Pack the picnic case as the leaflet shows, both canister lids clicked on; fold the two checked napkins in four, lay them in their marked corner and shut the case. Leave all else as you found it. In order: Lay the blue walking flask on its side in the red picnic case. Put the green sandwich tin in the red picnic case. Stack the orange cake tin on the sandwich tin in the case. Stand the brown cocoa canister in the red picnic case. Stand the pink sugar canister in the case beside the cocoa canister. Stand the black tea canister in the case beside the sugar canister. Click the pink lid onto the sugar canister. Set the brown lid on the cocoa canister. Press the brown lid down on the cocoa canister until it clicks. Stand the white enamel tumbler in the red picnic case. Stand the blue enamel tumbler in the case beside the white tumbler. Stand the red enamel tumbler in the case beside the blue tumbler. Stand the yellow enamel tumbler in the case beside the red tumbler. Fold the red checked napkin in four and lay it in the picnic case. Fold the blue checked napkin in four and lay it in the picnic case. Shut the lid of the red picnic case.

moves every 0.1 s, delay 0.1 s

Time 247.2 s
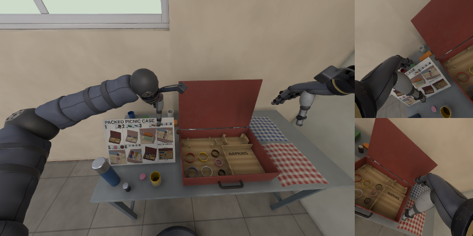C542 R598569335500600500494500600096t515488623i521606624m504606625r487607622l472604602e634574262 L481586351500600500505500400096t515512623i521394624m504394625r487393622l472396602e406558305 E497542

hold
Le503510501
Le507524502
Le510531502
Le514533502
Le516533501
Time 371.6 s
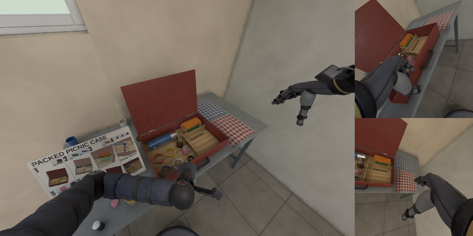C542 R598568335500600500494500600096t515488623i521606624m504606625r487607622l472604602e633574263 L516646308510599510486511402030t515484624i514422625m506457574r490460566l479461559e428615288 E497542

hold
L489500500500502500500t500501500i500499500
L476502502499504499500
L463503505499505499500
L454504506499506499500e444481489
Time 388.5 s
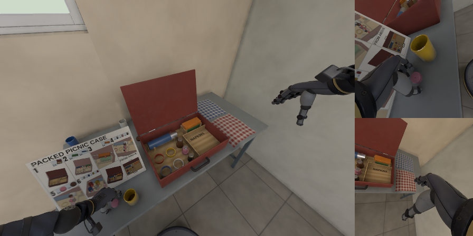C542 R599568335500600500494500600096t515488623i521606624m504606625r487607622l472604602e634574262 L421681290500600500461500408034t515487624i515420625m506456574r490460566l478460559e364578233 E497542

Li500505500
Lt500496500i500505500
Lt500496500i500505500
Li500505500
Lt500496500i500505500
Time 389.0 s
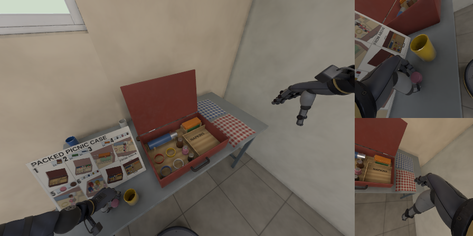C542 R599568335500600500494500600096t515488623i521606624m504606625r487607622l472604602e633574262 L421682290500600500461500408021t515478624i515428625m507456574r490460566l478460559e364577234 E497542

Lt500496500i500505500
Lt501495499i501505499
Lt501486496i502514496m500500497r500500498l501500498
Lt502477493i503523492r500500497
Lt502475493i503524492m500500497l501500497
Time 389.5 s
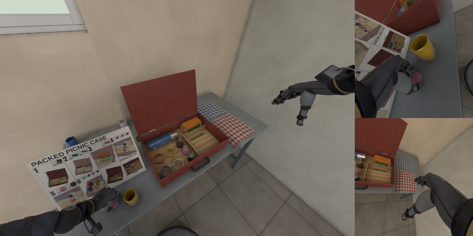C542 R599568335500600500494500600096t515488623i521606624m504606625r487607622l472604602e633574262 L421682290500600500461500408018t515477624i515431625m507456572r490460564l479460558e364577234 E497542

Lt502475493m500500497r500500497
Li504524492m500500497r500500497l500500498
Lm500500497l500500498
L500498500m500500497r500500497l500499498
L500488502
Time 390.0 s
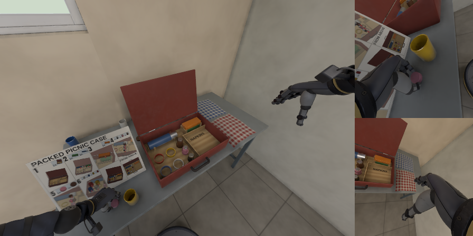C542 R599568335500600500494500600096t515488623i521606624m504606625r487607622l472604602e633574262 L421681290500600500461500408018t515476624i515432625m507456567r490460560l479460554e364577234 E497542

L501478506m500500497r500499497l500499498
L506472518501499500500
L512472530m500500497r500499498l500499498
L518474538501499500500
L523478540501500500500
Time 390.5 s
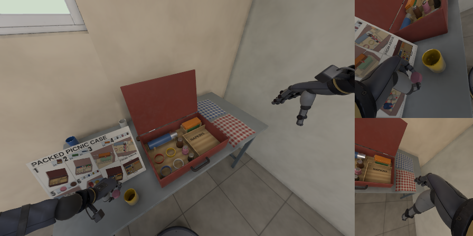C542 R598568335500600500494500600096t515488623i521606624m504606625r487607622l472604602e633574262 L426668302500600501462501408018t515476624i515432625m507456563r490459557l478458551e364575238 E497542

L528479537m500499499r500499499
L532479533501501500500
L536478529
L538478527501501499500r499499499
L539479526501502499500e516515534
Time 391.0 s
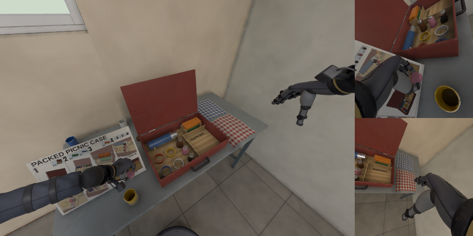C542 R598568335500600500494500600096t515488623i521606624m504606625r487607622l472604602e633574262 L443656319500600503460502408018t515476624i515432625m507455562r490458556l478458551e369585253 E497542

L539480526501502500500
L540483526501502500500
L542486525
L543489526500502500500
L543493527
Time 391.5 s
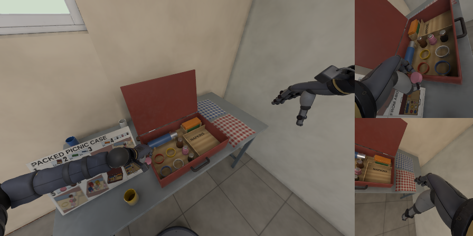C542 R599569334500600500494500600096t515488623i521606624m504606625r487607622l472604602e634574262 L463649332501600503457503410018t515476624i515432625m507455562r490458556l478458551e379592269 E497542

L543497527500501500500e536510537
L543500527500501500500
L543504527500502500500
L543507526
L542508526499501500500
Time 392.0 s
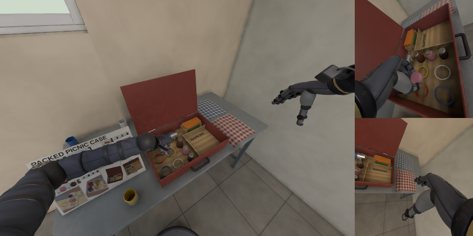C542 R598568334500600500494500600096t515488623i521606624m504606625r487607622l472604602e633574262 L489649348500600502455502411018t515476624i515432625m507455562r490458556l478458551e404598290 E497542

L542507527
L543507527500501500500e546499521
L541509525500501500500
L532516520500501500500
L522523514
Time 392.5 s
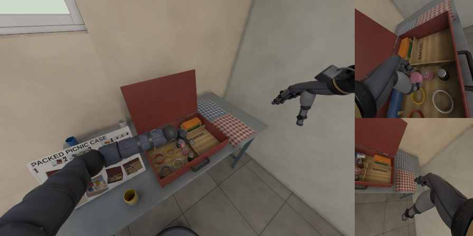C542 R598569334500600500494500600096t515488623i521606624m504606625r487607622l472604602e633574262 L509653361500600500453500412018t515476624i515432625m507455562r490457556l478458551e424599300 E497542

L511523507
L503517502
L499509500
L499503500500500500500
hold
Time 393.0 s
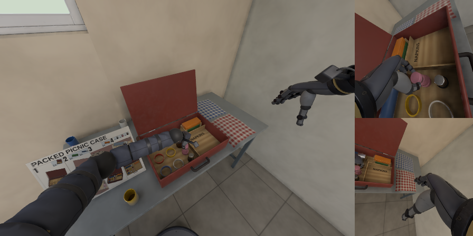C542 R599568335500600500494500600096t515488623i521606624m504606625r487607622l472604602e634574262 L513662364500600500453500412018t515476624i515432625m507455562r490457556l478458551e434602300 E497542

Lt501474492r500499500
Lt502470490i505528490
L500502500499500500500t503463485i506534485
L500504501498500501500t504463485i504535484
L500504501t507462485i503536484
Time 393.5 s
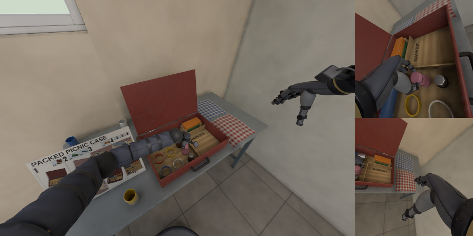C542 R599568335500600500494500600096t515488623i521606624m504606625r487607622l472604602e634574262 L513663364499600499453498412017t511475624i517432625m507455562r490457556l478458551e435602300 E497542

L501503500
L500503499
L500503500
L499503500
L500503500
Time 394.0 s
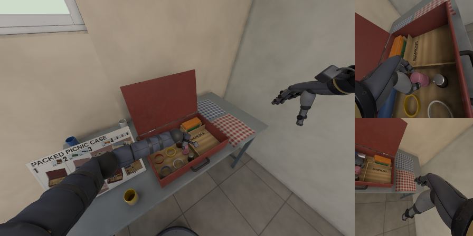C542 R598568335500600500494500600096t515488623i521606624m504606625r487607622l472604602e633574262 L513665364499600498453498412018t514476624i515432625m507455562r490457556l478458551e436603300 E497542

L500503500
L500503500
L500504500
L500504500
L499505500t506461483
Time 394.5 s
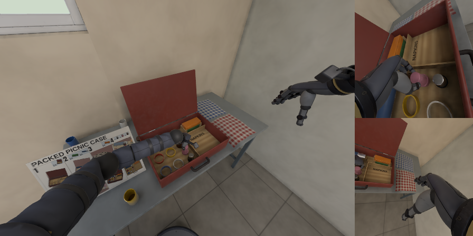C542 R599568335500600500494500600096t515488623i521606624m504606625r487607622l472604602e633574262 L514666364499600499453498412018t514476624i515432625m507455562r490457556l478458551e436603300 E497542

L499506500
L499507500
L499508500
hold
hold
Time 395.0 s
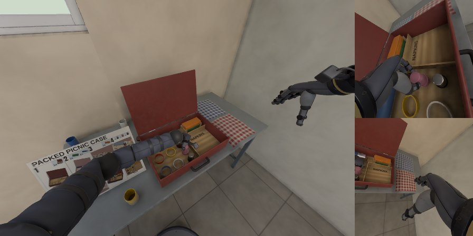C542 R599568335500600500494500600096t515488623i521606624m504606625r487607622l472604602e634574263 L514666365499600499452499412017t515476624i515432625m507455562r490457556l478458551e436603300 E497542

L499509500
L499510500
L500508500
L499509499
hold
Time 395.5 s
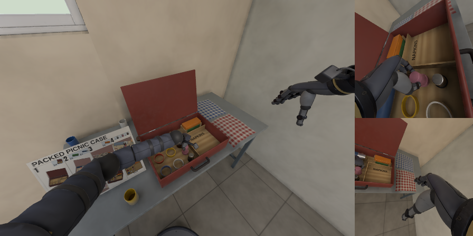C542 R599568335500600500494500600096t515488623i521606624m504606625r487607622l472604602e634574263 L514667365499600499452499412017t515475624i515432625m507455562r490457556l478458551e437604300 E497542

Lt504463485
hold
hold
L500504500t503465486i506533486
L500500500t503469489i506530489
L500497500t503472490i505527490
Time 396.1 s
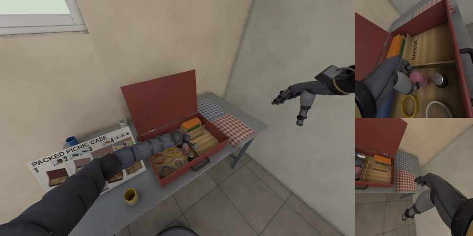C542 R599568335500600500494500600096t515488623i521606624m504606625r487607622l472604602e634574262 L514667365499600499453499412017t515475624i515432625m507455562r490457556l478458551e437604300 E497542

L499495500t502479494i504521494l500500499
Lt501480495i504520494
hold
hold
hold
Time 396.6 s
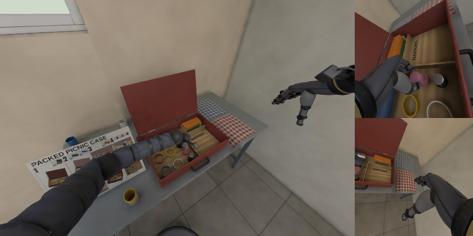C542 R599568335500600500494500600096t515488623i521606624m504606625r487607622l472604602e633574262 L513666364499600498453498412017t515475624i516431625m507455562r490457556l478458550e436603299 E497542

hold
hold
L500501500
L500503499
L500503499
hold
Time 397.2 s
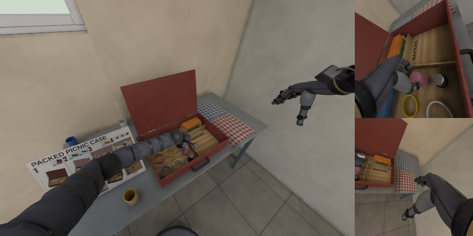C542 R599568335500600500494500600096t515488623i521606624m504606625r487607622l472604602e633574262 L513667364499600498453498412017t515475624i516431625m507455562r490457556l478458550e436604299 E497542

hold
Lt502484496i501516496
Lt500495499i500505499
Lt500501500i500499500
Lt500502500i501498500
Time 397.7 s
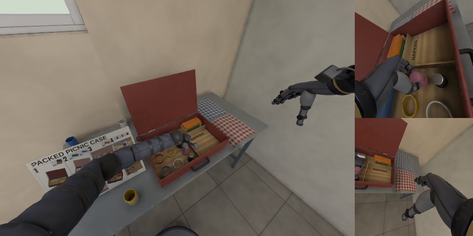C542 R598568335500600500494500600096t515488623i521606624m504606625r487607622l472604602e633574262 L513667364499600498453498412019t515477624i515430626m507455562r490457556l478458550e436604299 E497542

Lt500503500i501497500
Lt500504500i500496500
Lt500508500i499492500m500501505r500502503l501502502
Lm500502507r500504505l501502505
Lm500501508r500501505l501503505
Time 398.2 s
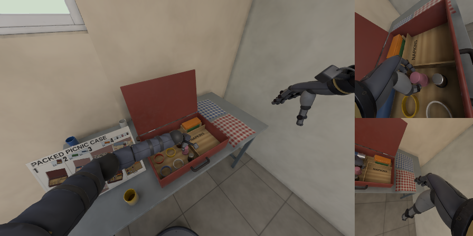C542 R598568334500600500494500600096t515488623i521606624m504606625r487607622l472604602e633574262 L513667364499600498453498412030t515485624i515422626m507456567r490459559l478460553e436604299 E497542

Lm500500506r500500503l500501505
Lm500500505r500500502
Lr500500502l500499503
Lr500500502l501500502
Lr500500502l501500502
Lr500500502
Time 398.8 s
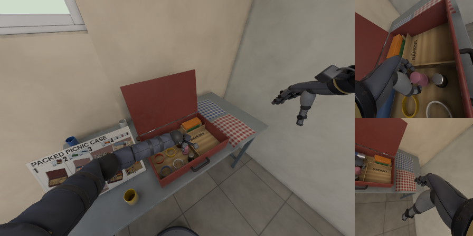C542 R598568335500600500494500600096t515488623i521606624m504606625r487607622l472604602e633574262 L513667364499600498453498412032t515486624i515421625m507457574r490459564l479461559e436604299 E497542

Lr500500502
R500495500e500497501 L500496500e499493502
R500488500e500489501 L500488500r500501501e499486502
R499481500e500482501 L499480500e499481501
R499475499e500478502 L499475500e499478501
R499475499e500478502 L500475500e499478501
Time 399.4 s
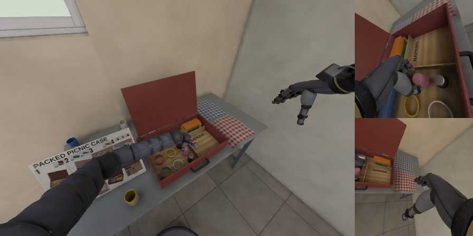C542 R598568335500600500494500600096t515488623i521606624m504606625r487607622l472604602e633574262 L513666364499600498453498412032t515486624i515421625m507457574r490460566l479461560e436603300 E497542

R500479500e500480501 L500479500e500480500
R500480500e500480500 L500481499e500481499
R500480500e500480500 L500480500e500480500
R500481500e500481499 L500481500e500480500
R500481500e500480499 L500481500e500480500
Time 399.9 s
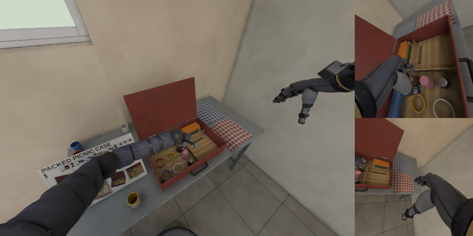C542 R598566334500600500494500600096t515488623i521606624m504606625r487607622l472604602e633572263 L513665364499600498453498412032t515486624i515421625m507457574r490460566l479461560e435601300 E497542

R499483500e500482498 L500483499e501481499
R499489500e500487497 L500490500e502485498
L500497500
hold
hold
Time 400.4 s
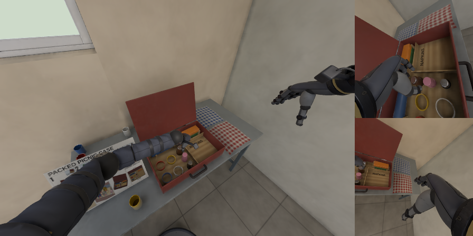C542 R598569335500600500494500600096t515488623i521606624m504606625r487607622l472604602e633575262 L513667364499600498453498412032t515486624i515421625m507457574r490460566l479461560e436603300 E497542

hold
hold
L490495494500501500500t501504500i500495500
L480490488500503500500
L469485483500505500500t500503500
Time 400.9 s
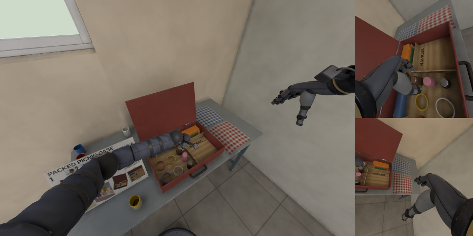C542 R598569335500600500494500600096t515488623i521606624m504606625r487607622l472604602e633575262 L510666362499600498452498412036t515488624i515418626m507457574r490460566l479461560e430603299 E497542

L463481479500506499500
L459480478500506499500e449489489
L460480477500507500500e451485487
L460479477500507500500e454484484
L460480477499506500500e455483481
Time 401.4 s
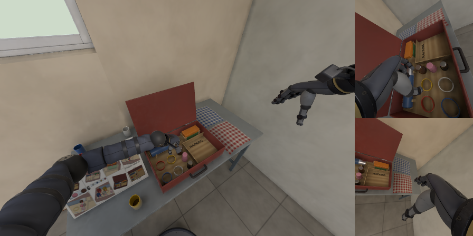C542 R598568335500600500494500600096t515488623i521606624m504606625r487607622l472604602e634574262 L491656351499600500442499419038t515490624i515416625m507457574r490460566l479461560e405597292 E497542

L460480477499506500500e457481480
L460479477500507500500
L460479477500507500500
R500500499 L460480478499507499500
L460480478499506500500
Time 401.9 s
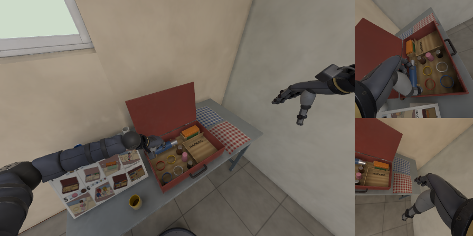C542 R598568335500600500494500600096t515488623i521606624m504606625r487607622l472604602e633574262 L472646340499600500434500425038t515490624i515416625m507457574r490460566l479461560e387588281 E497542

L460480478500506500500
L460480477500507500500
L460480477499507500500
L460480477499506500500
L460480478500506499500
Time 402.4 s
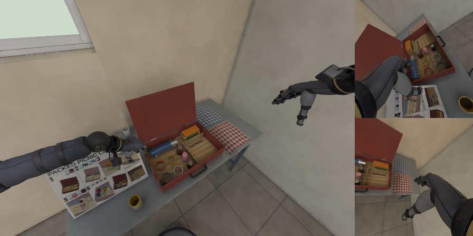C542 R599568334500600500494500600096t515488623i521606624m504606625r487607622l472604602e633574262 L448634326500600500424500435038t515490624i515416625m507457574r490460566l479461560e368573258 E497542

L460480478500507499500
L462481478500507500500
L470484483499505500500
L479490488499503500500
L489495495
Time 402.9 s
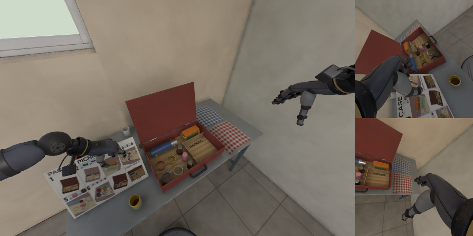C542 R599568334500600500494500600096t515488623i521606624m504606625r487607622l472604602e633574263 L430625316501600501418501443038t515490624i515416625m507457574r490460566l479461560e362563241 E497542

hold
hold
hold
hold
hold
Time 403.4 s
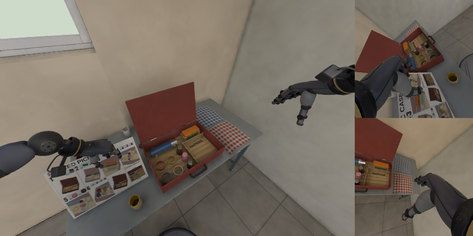C542 R599568334500600500494500600096t515488623i521606624m504606625r487607622l472604602e633574262 L427623315500600500417500444038t515490624i515416625m507457574r490460566l479461560e362562239 E497542

B500500504
B500500515
B500500532
R498500501 L498500499 B500500547
B500500559
R497499501 B500500567
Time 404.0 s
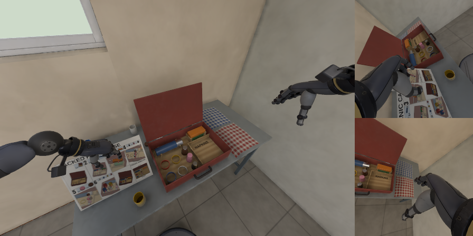C542 R598568335500600500494500600096t515488623i521606624m504606625r487607622l472604602e632574266 L427623314500600500417500444038t515490624i515416625m507457574r490460566l479461560e361561235 E497542

B500500570
L500500499 B500500568
B500500563
B500500554
B500500541
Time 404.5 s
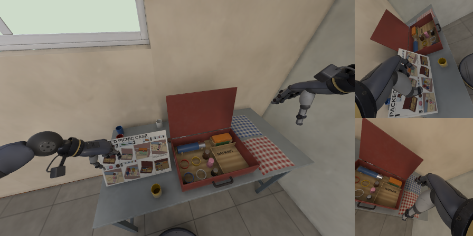C542 R598568335500600500494500600096t515488623i521606624m504606625r487607622l472604602e632574265 L427623314500600500417500444038t515490624i515416625m507457574r490460566l479461560e362561236 E497542

R501500499 B500500526
L501500501 B501500510
R502500499 L502500501 B508500501
B521500498
B535500499
